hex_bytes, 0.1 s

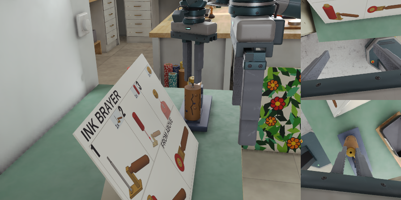R 113 322 886, 0 100 0, -73 0 69, 24. L 142 238 464, 0 100 0, 17 0 99, 128. Base. Camera 481, -2 40 92, 100 4 0

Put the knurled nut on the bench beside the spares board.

8008017C7800800800FFF800800800800800800000800800800
